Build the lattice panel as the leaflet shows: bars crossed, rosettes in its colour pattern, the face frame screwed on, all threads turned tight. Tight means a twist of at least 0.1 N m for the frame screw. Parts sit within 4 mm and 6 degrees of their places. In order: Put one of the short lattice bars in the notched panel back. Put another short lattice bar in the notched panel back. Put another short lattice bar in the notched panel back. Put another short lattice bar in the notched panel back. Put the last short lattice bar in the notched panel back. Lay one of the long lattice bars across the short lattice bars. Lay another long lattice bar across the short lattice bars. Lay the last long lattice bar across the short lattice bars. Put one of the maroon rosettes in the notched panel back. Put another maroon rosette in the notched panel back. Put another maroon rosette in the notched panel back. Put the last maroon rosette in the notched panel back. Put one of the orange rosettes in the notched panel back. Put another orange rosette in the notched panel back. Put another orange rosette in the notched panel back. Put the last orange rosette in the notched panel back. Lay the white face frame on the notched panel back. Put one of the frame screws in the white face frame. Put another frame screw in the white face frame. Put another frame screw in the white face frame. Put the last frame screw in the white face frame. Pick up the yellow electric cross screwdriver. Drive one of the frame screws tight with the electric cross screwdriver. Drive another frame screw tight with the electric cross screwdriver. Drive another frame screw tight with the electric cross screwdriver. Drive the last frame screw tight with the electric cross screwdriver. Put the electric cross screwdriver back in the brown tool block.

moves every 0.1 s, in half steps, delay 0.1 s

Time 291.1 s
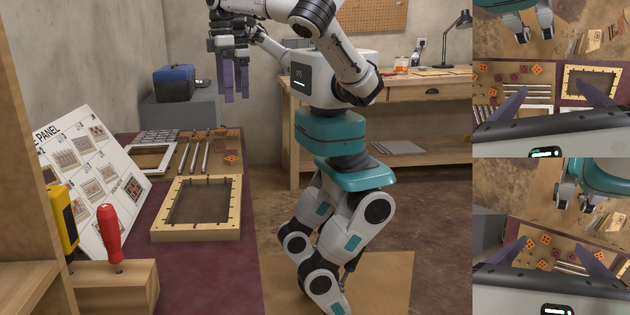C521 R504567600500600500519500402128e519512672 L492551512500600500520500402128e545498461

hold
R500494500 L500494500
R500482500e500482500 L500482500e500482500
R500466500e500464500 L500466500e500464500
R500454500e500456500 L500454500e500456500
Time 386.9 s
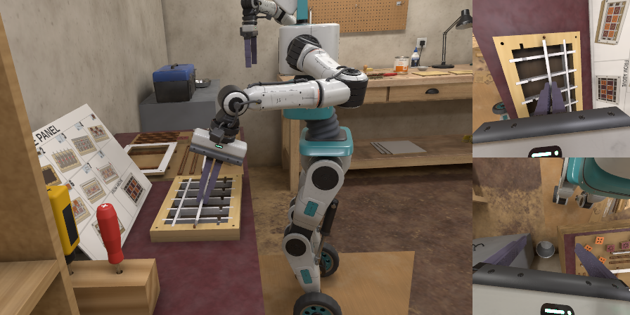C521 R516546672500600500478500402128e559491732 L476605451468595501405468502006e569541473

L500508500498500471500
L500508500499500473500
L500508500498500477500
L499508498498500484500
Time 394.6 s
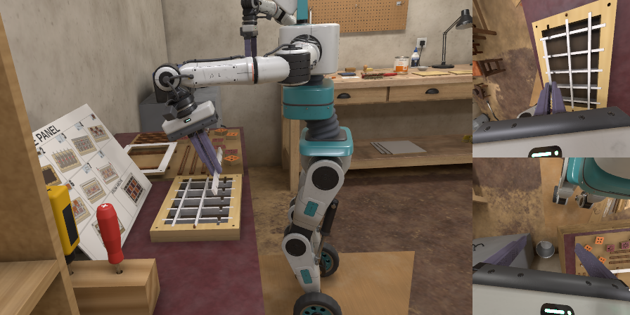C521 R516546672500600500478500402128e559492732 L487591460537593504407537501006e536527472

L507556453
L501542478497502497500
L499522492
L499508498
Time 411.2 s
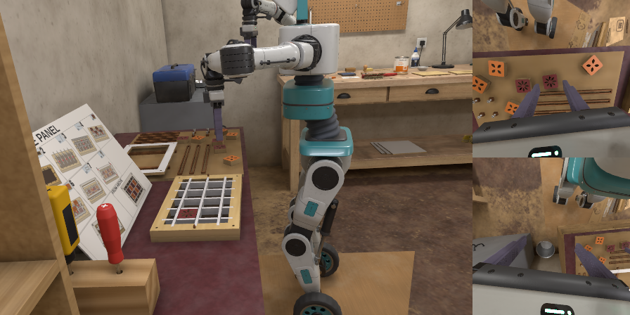C521 R516546672500600500478500402128e559492732 L481599563500600500514500401061e501524491

hold
hold
hold
hold
L499516498
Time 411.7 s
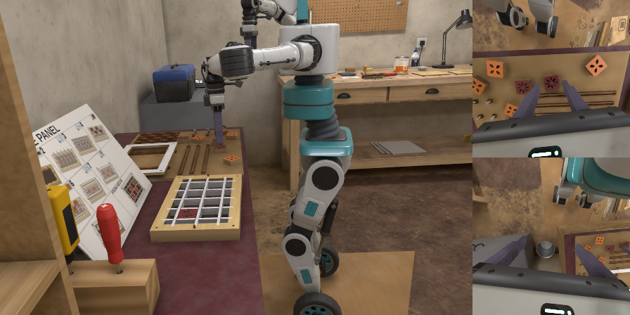C521 R516546672500600500478500402128e559492732 L481600563500600500513500401061e501524491

L499530498
L499536498
L500532500
L500520500
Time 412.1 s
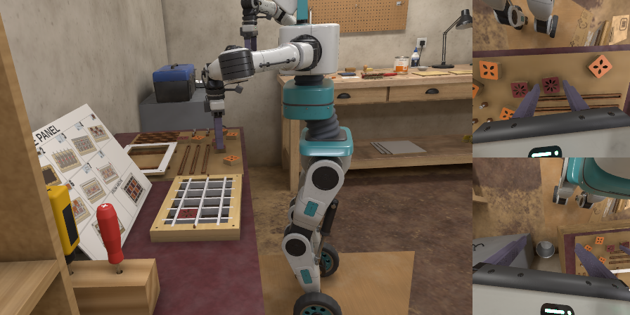C521 R516546672500600500478500402128e559492732 L481606563500600500513500401061e501526491

hold
hold
L500498500500500500460
L500498500500500500460
L500500500500500500460
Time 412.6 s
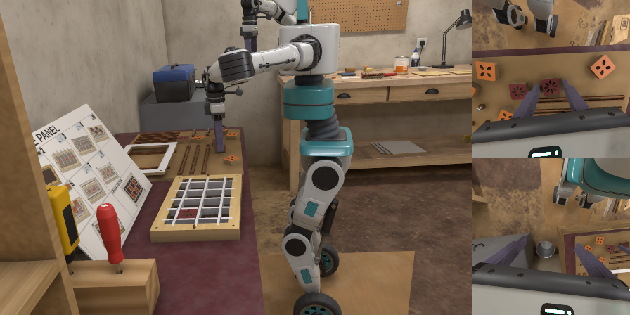C521 R516546672500600500478500402128e559492732 L481608563500600500513500401061e501527492

hold
L500500500500500500460
L500500500500500500490
L500498500500500500490
L500488500500500500490
L499478498
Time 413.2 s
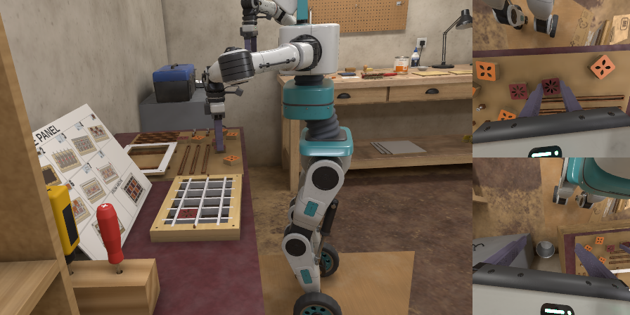C521 R516546672500600500478500402128e559492732 L481607563500600500513500401044e501527491

L499470492
L497466480
L493462451
L491458427503502501500
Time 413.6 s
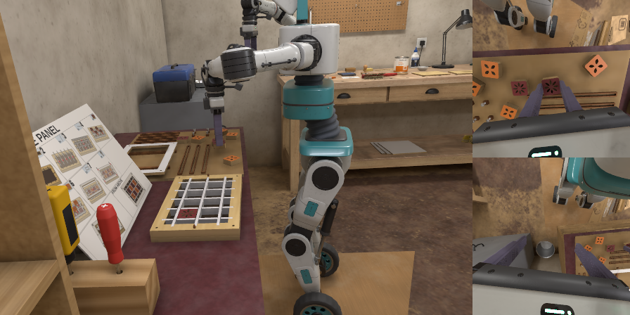C521 R516546672500600500478500402128e559492732 L480602561500600500513500401044e503525489

L490458410503504503500
L488460405502504506500
L486464401502504506500
L486470401504504505500
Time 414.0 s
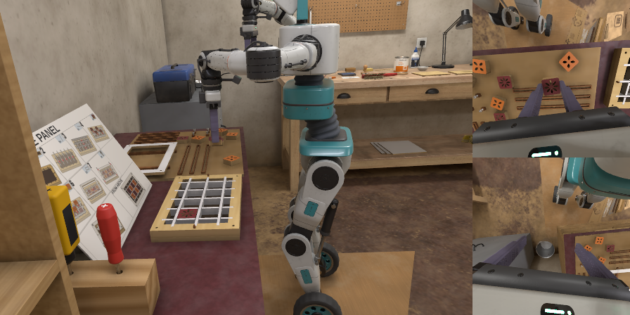C521 R516546671500600500478500402128e559492732 L478593542497600503511503401044e521525478

L486480399504504505500
L487490396502506506500
L486498395502506506500e570514488
L486502395502506506500e559516494
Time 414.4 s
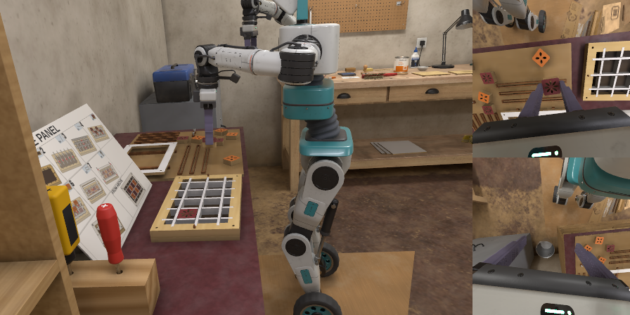C521 R516546671500600500478500402128e559492732 L475588520493600507507507401044e540526471

L485500397502506506500e549516495
L485496397502504506500
L486496395504504505500
L486498395504506505500
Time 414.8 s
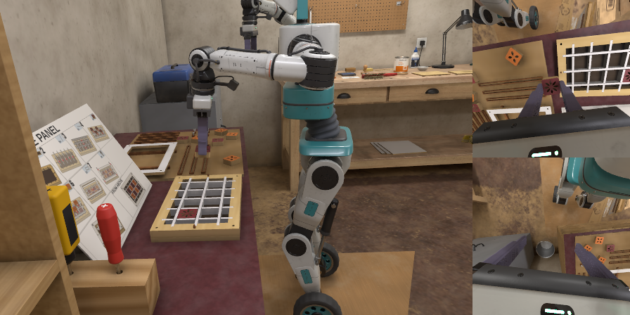C521 R516546672500600500478500402128e559491732 L472588495489599510503511401044e552530470

L487506396501506504500
L488516400501504504500
L488536411
L489556427499502503500
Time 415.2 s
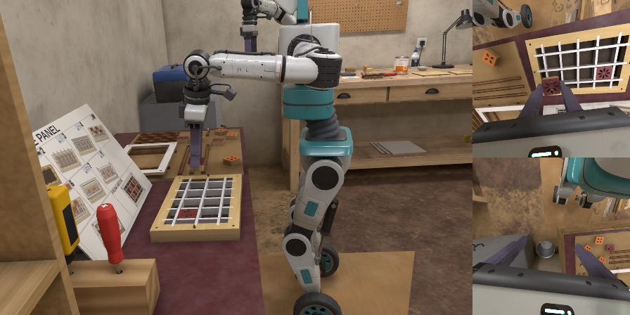C521 R516546672500600500478500402128e559492732 L470589475488598514499514401044e553529470

L493554456499502503500e492506501
L497540480
L498520494
hold
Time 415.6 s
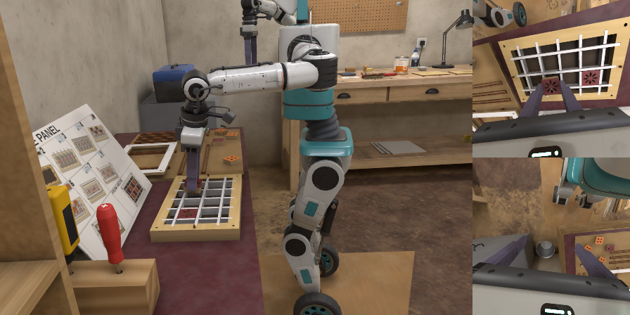C521 R516546671500600500478500402128e559492732 L469600464486598514498514401044e551530470

hold
hold
hold
L500504500
L500510500
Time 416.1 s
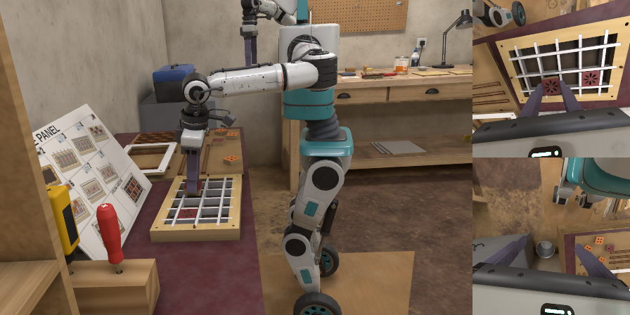C521 R516546672500600500478500402128e559492732 L469600464486598514498514401044e551530470

L502510499
L505506496
L505506496
L501508497
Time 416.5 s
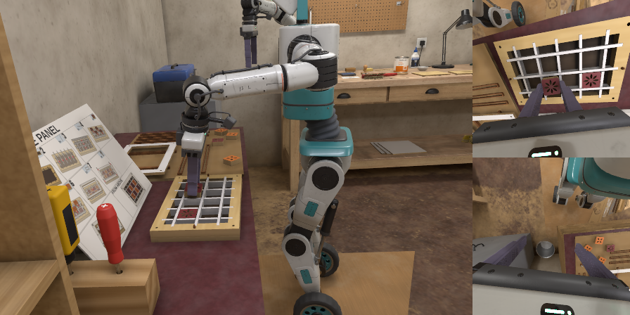C521 R516546672500600500478500402128e559492732 L469602464486598514498514401044e552530470

L500508500496502495500
L499506503490502489500
L497506503485500486500
L496506501485500486500
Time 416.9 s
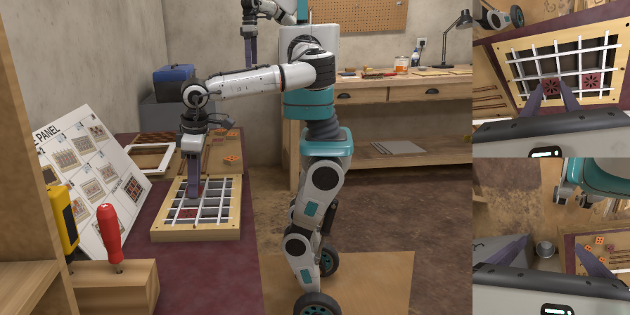C521 R516546672500600500478500402128e559492732 L469604464492599509498509400044e548529470

L498508501488500489500
L498510501490500491500
L499508503494500494500
L500502500
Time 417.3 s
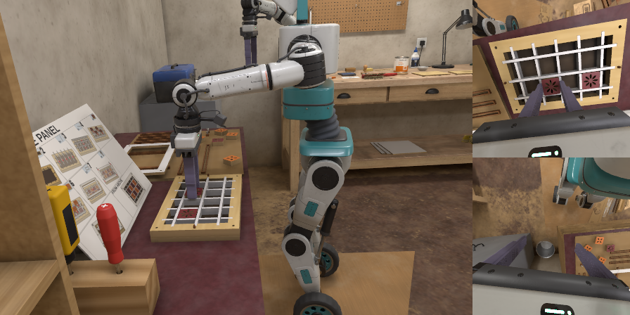C521 R516546671500600500478500402128e559492732 L469606464500600500498500400044e543528471

hold
hold
L500500500500500500510
L498500501500500500509
hold
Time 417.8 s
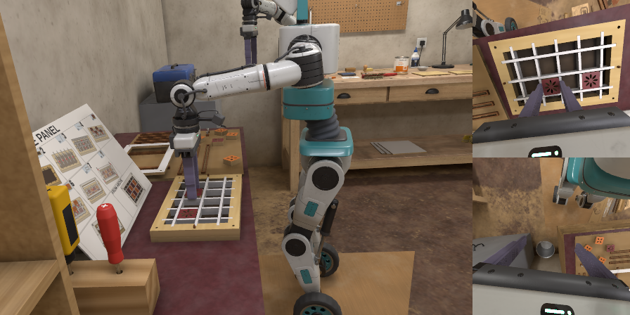C521 R516546672500600500478500402128e559492732 L469606464500600500498500400044e543528471

hold
hold
L501492510
L504482524
